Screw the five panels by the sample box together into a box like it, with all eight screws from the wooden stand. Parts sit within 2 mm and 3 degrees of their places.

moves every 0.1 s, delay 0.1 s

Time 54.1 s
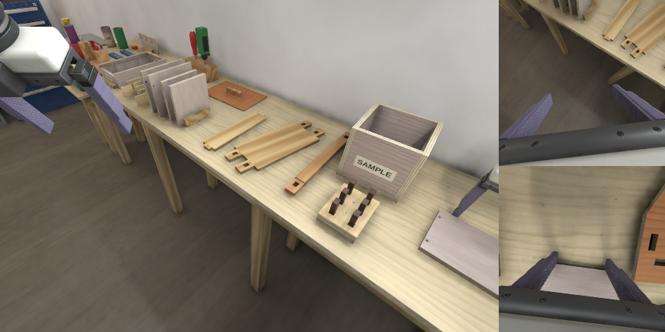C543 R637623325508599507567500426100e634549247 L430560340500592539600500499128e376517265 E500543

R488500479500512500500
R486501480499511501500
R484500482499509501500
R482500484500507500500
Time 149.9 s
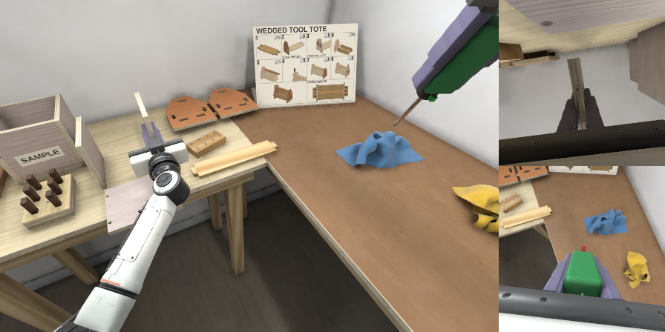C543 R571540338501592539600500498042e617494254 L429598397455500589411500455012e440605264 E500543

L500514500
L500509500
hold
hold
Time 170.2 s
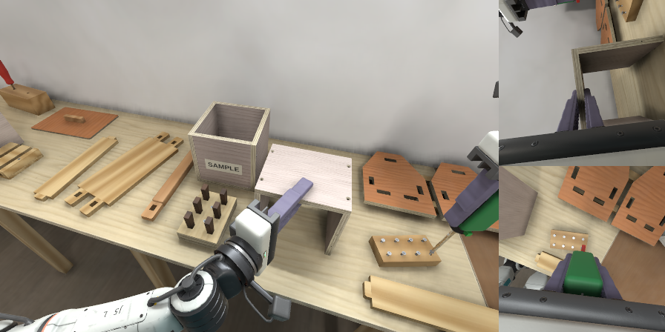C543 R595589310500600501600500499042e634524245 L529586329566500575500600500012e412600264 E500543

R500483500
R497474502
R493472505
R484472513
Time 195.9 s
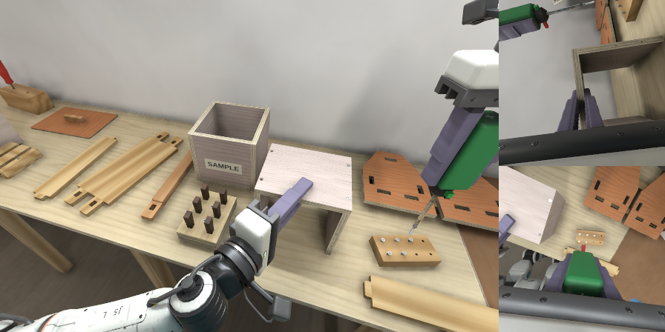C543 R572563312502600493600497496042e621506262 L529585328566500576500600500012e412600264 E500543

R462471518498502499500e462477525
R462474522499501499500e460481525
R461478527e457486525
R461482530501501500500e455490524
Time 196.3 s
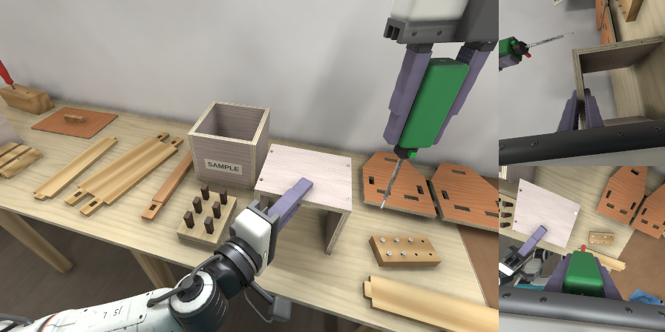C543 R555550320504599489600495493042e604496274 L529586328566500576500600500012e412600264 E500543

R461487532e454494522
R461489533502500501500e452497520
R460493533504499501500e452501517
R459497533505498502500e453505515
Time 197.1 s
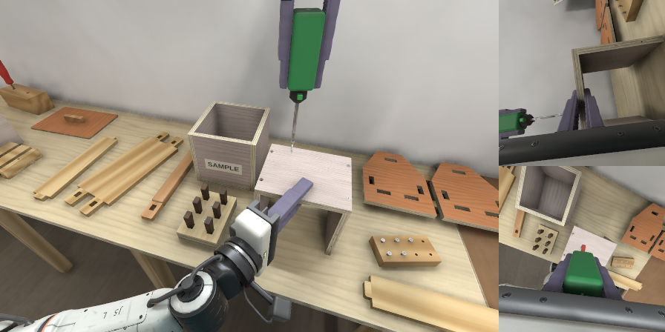C543 R520544347502600497600498497042e561497291 L529586328566500576500600500012e412600264 E500543

R489508512
R497509506
R500506503
hold
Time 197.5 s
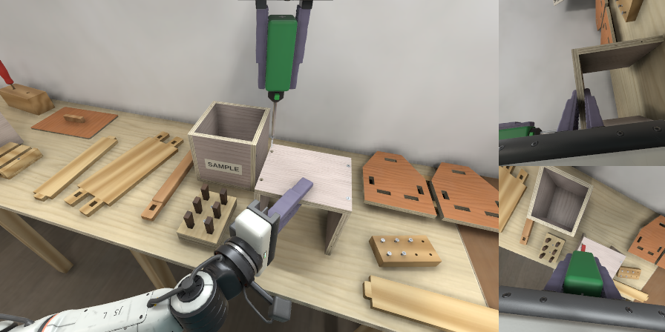C543 R513547352500600500600500498042e554500292 L529586328566500576500600500012e412600264 E500543

hold
hold
R501501501
R501505502
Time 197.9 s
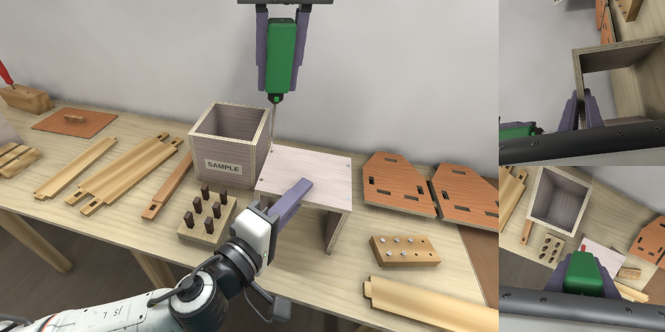C543 R513548353500600500600500498042e554500292 L529586328566500575500600500012e412600264 E500543

R501509502
R501511501
R501511501
R500511501
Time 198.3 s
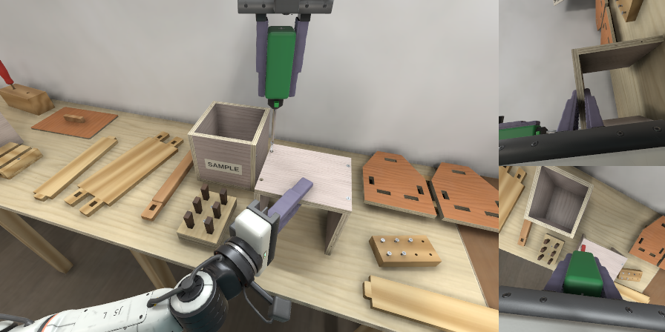C543 R514551353500600501600500498042e556501293 L529586328566500575500600500012e412600264 E500543

R500510501
R500509501
hold
R500508501
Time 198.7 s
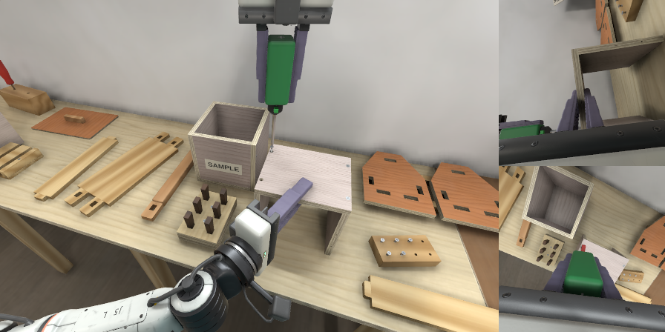C542 R514553353500600501600500498042e557502294 L529586329566500575500600500012e412600264 E500543

hold
hold
hold
hold
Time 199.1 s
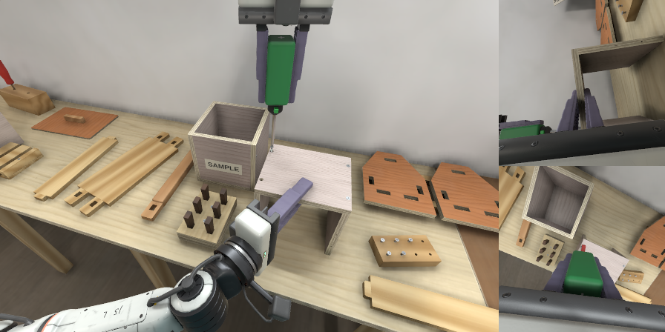C543 R514554353500600501600500499042e558502294 L529586329566500575500600500012e412600264 E500543

hold
hold
hold
hold
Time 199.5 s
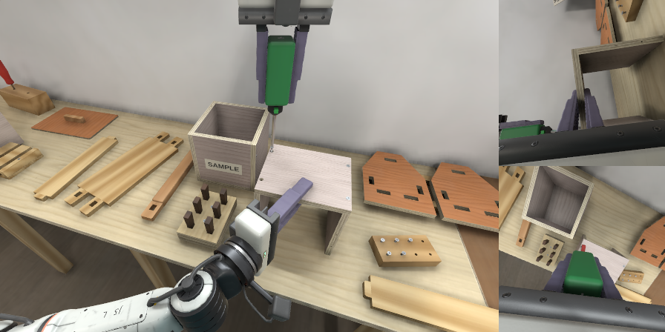C543 R514554353500600501600500499042e558502294 L529586329566500575500600500012e412600264 E500543

hold
hold
R500507501
R500509501
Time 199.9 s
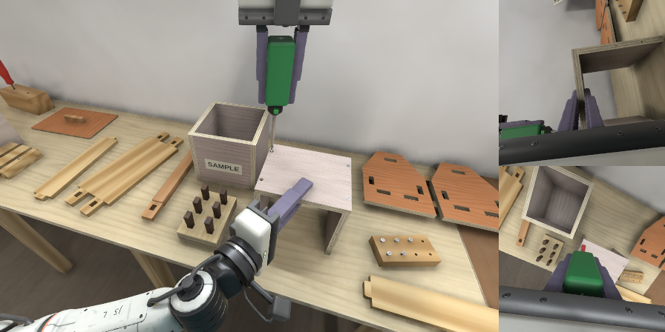C543 R514554353500600501600500499042e558502294 L529586329566500575500600500012e412600264 E500543

R500510501
R500512502499500500500
R500512502
R500513502
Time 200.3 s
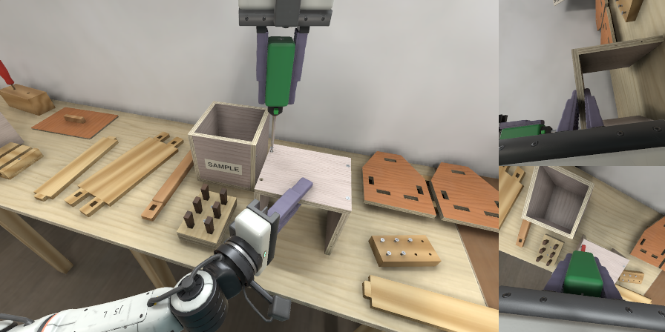C542 R514554353500600501600500499042e558502294 L529586329566500575500600500012e412600265 E500543

hold
R500513502
hold
hold
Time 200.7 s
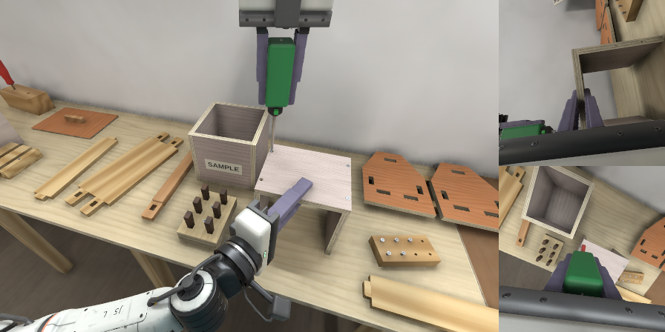C542 R514554353500600501600500499042e558502294 L529586329566500575500600500012e412600265 E500543

hold
hold
hold
hold
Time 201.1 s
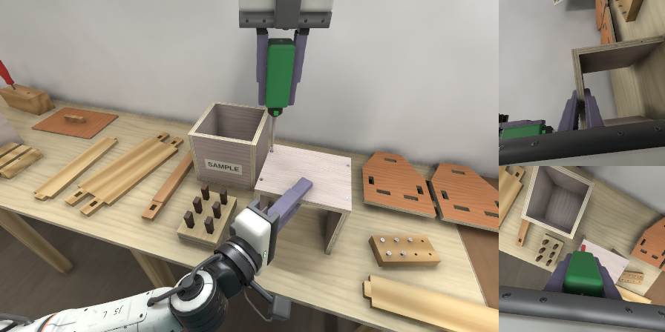C542 R514555353500600501600500499042e558503294 L529586329566500575500600500012e412600265 E500543

R500512501
R500514501
R500516502
R500518502
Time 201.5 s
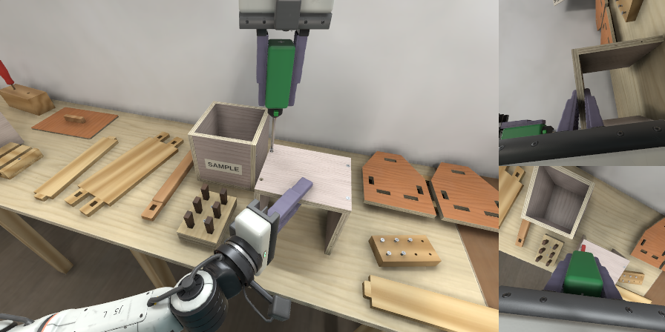C542 R514555353500600502600500499042e559502294 L529586329566500575500600500012e412600265 E500543

R500518502
R500519502 L500512501
hold
R500519502
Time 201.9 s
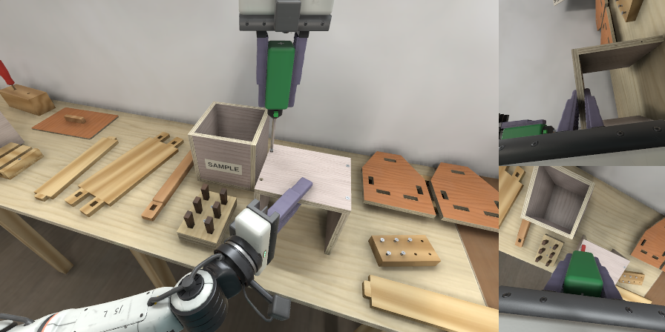C542 R514556353500600502600500499042e559503295 L529586329566500575500600500012e412600265 E500543

R500519502
R500520503
hold
hold
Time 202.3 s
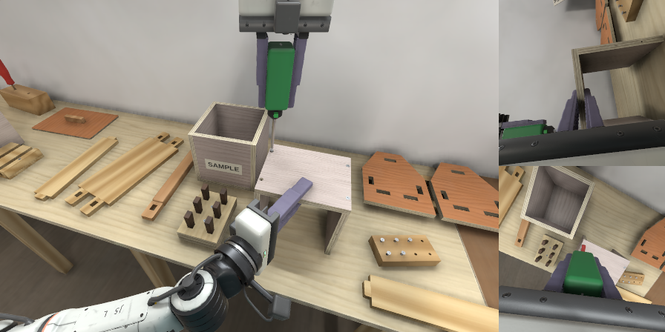C542 R514556353500600502600500499042e559503295 L529586329566500575500600500012e412600265 E500543

R500519502
R500519502
hold
R500519503
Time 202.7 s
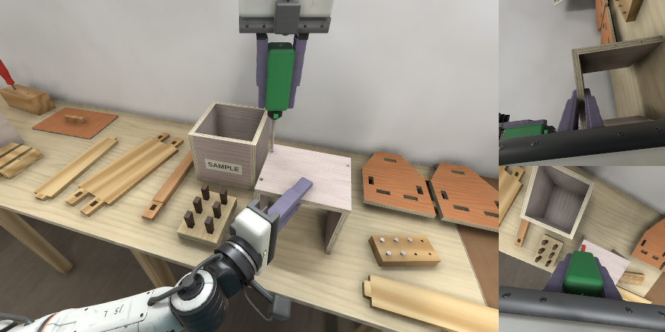C542 R514556353500600502600500500042e560503295 L529586329566500575500600500012e412600265 E500543

R500520503
hold
hold
hold
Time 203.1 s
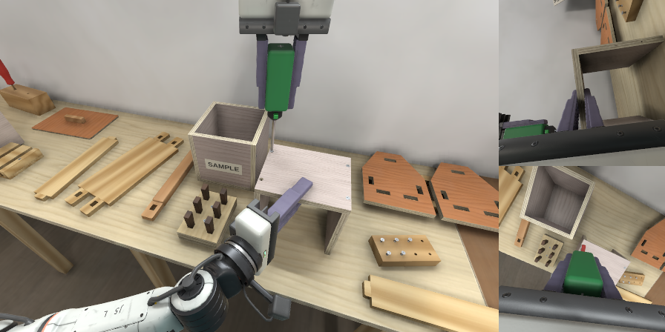C542 R514557353500600502600500500042e559503295 L529586329566500575500600500012e412600265 E500543

R500519502
R500519502
hold
R500520503
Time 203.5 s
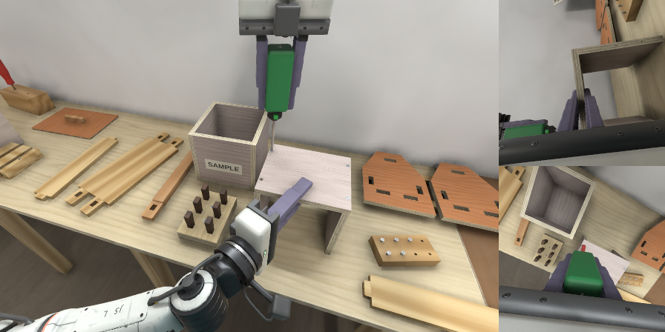C542 R514557353500600502600500501042e560503295 L529586329566500575500600500012e412600265 E500543

hold
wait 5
R500507502
R504494502499503500500
R521488502500503499500
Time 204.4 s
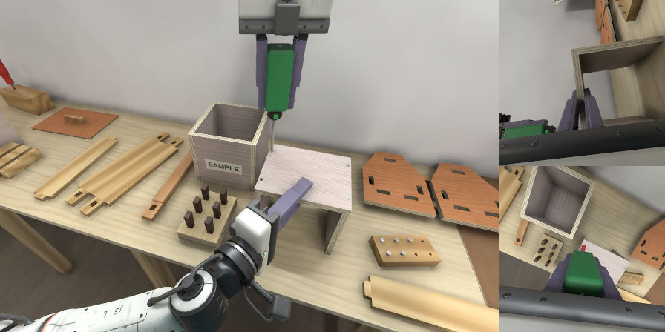C543 R514556353500600501600500500042e559503294 L529586329566500575500600500012e412600264 E500543

R541485502502502497500
R552491502503502496500e537489491
R555498501503502496500e541490489 L500511501
R556502498502501496500e542495488
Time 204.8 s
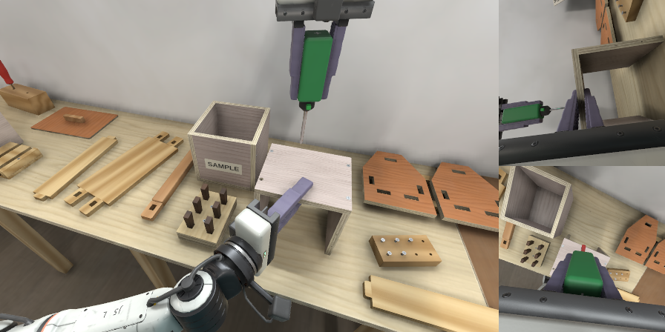C543 R528552353504600504600496496042e570500292 L529585329566500575500600500012e412600264 E500543

R555505495501501496500e542499486
R554508491501502497500e542500484
R552510487500502498500e542502482
R550513482e543506480
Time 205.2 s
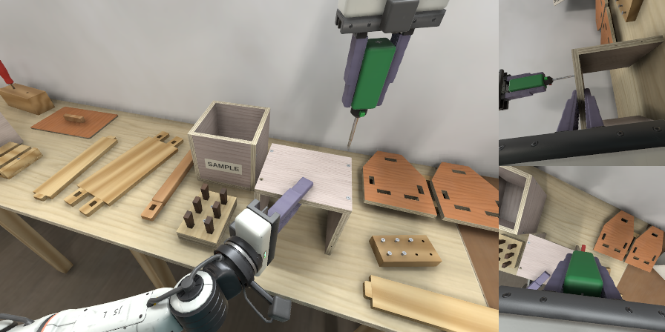C543 R556555350509599507599491494042e589498285 L529585328566500575500600500012e412600264 E500543

R546517478e542509477
R541521473498499501500e541512474
R536524469497499502500
R531527466497498503500
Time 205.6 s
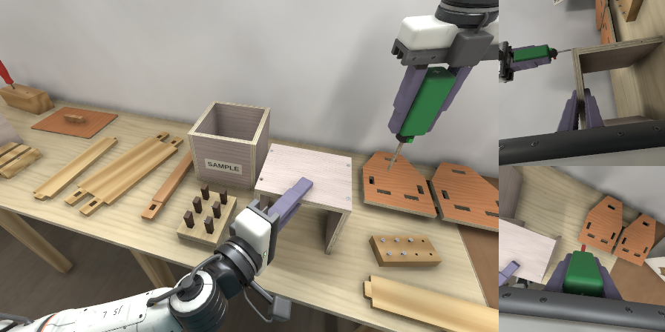C543 R575563338509599506599492494042e608502274 L529585328566500575500600500012e412600264 E500543

R526529463497498504500
R522529464497498505500
R518527468497498504500
R512524478498498503500e516515479
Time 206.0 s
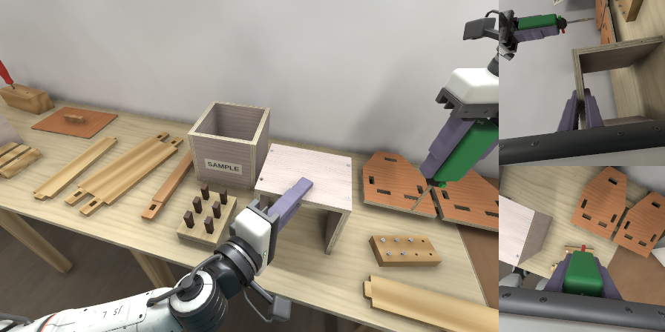C543 R585574324503600503600497497042e625513260 L529585329566500575500600500012e412600264 E500543

R506522488
R502519496
R501517500499500500500
R500510501
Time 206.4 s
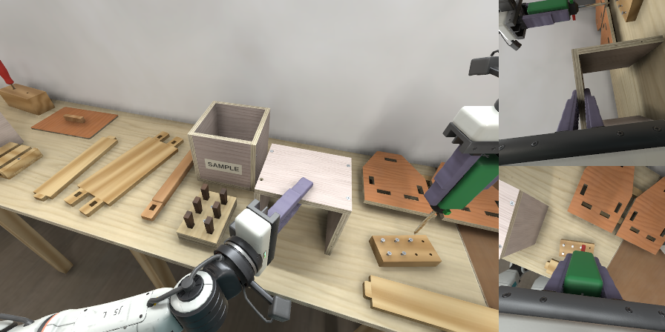C543 R588585317500600502600500499042e630519254 L529586329566500575500600500012e412600264 E500543

hold
hold
hold
R500500500
R499501498
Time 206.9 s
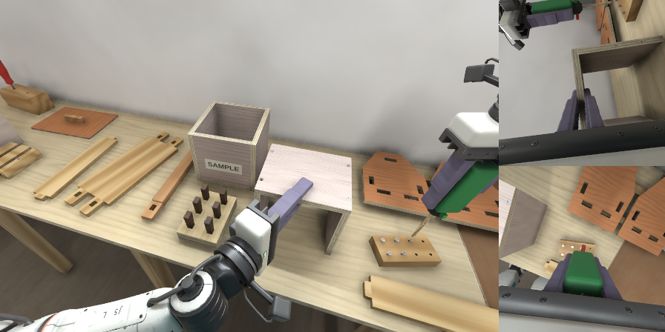C543 R588587317500600501600500499042e630519254 L529586328566500575500600500012e412600264 E500543

R499503499
R500506500
R500507501
R500506500
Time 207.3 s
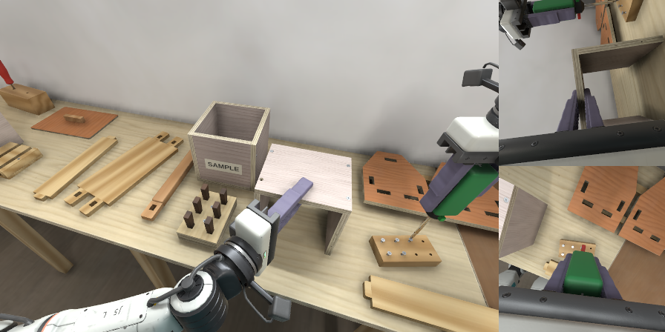C543 R588588317500600502600500499042e630520254 L529586329566500575500600500012e412600264 E500543

hold
R501506500
hold
R501502500
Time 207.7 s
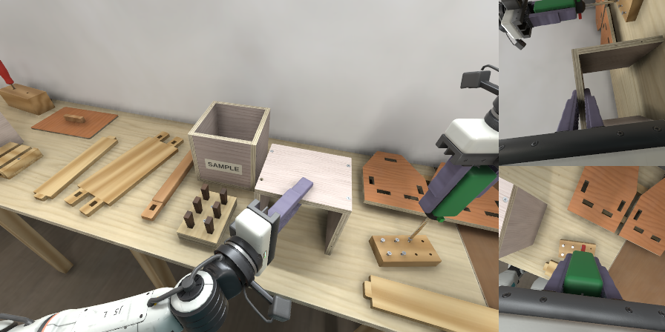C543 R588589317500600502600500499042e630520254 L529586329566500575500600500012e412600264 E500543

R501493500
R500482500
R497474502
R493472502500500499500
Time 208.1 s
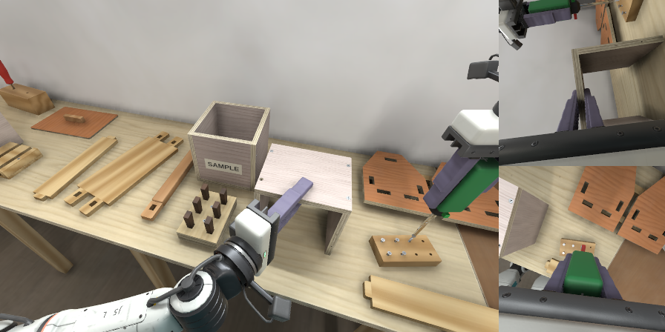C543 R588584317500600501600500499042e630520254 L529586328566500575500600500012e412600264 E500543

R483469504501500499500e490481509
R473465506502499499500e485475513
R467463507e481474516
R465462507501499500500
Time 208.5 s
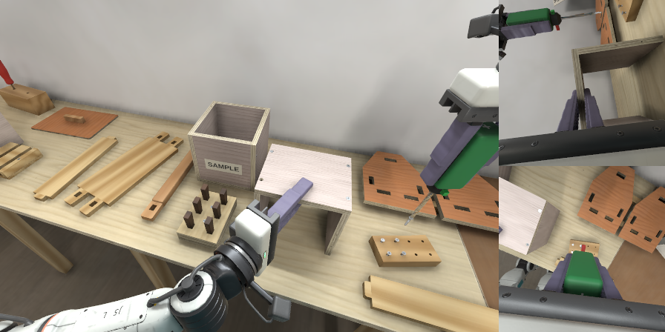C543 R580572318501600503600499500042e626512257 L529586329566500575500600500012e412600264 E500543

R465463507501499500500
R463465508501499501500
R461467509499498503500
R459469509498498504500e470480517
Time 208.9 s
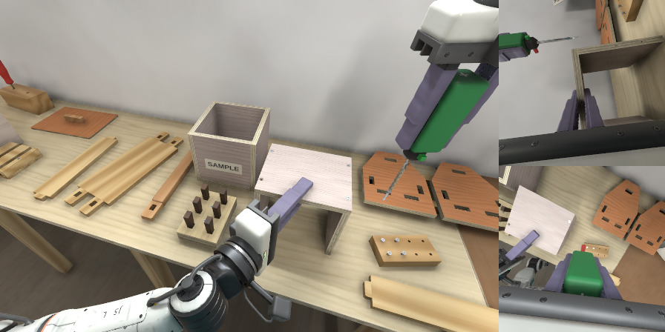C543 R562553322501600504600499501042e615501266 L529586329566500575500600500012e412600264 E500543

R457473510497498505500e468482518
R455476511496497507500e466487520
R453480511495497507500e464492521
R451485511496499506500e462494520
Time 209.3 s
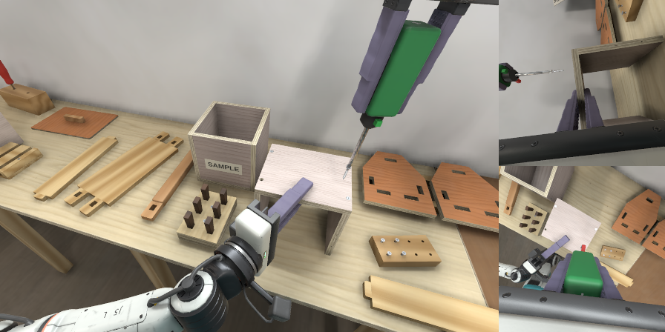C543 R543542326492600498600508505042e601494274 L529586329566500575500600500012e412600264 E500543

R450492510498500503500e459494518
R451499509500502499500e457494515
R453508507502504495500e457494511
R457513505504504493500e458495508
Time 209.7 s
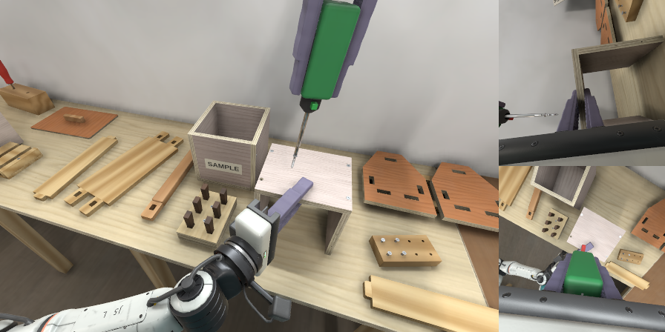C543 R521539330491599495600509503042e582491283 L529586328566500575500600500012e412600264 E500543

R467513504504504494500e466497505
R478511504503503496500e476499503
R489511503502501498500
R496510501
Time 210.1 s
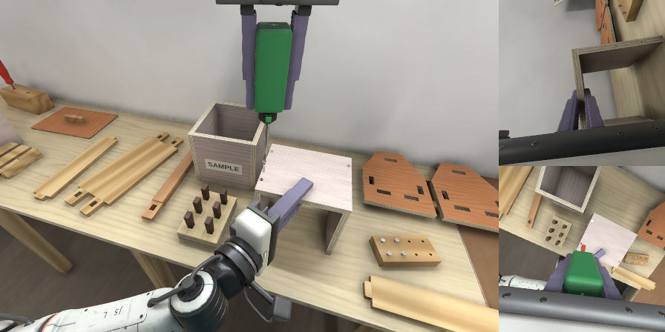C543 R507545331500600500600500499042e567490286 L529586328566500575500600500012e412600264 E500543

R500506500
R501502501
hold
hold
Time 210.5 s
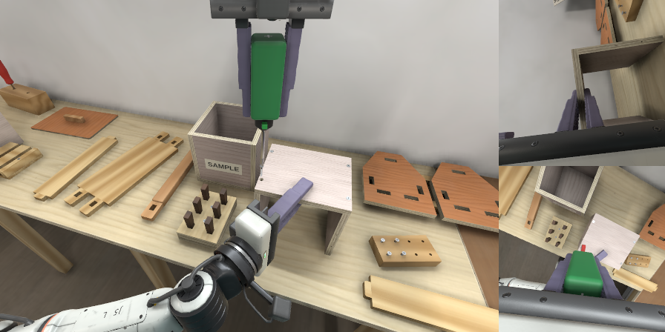C543 R507548331500600501600500499042e567491286 L529586328566500575500600500012e412600264 E500543

hold
R501503501
R501507501
R501510501
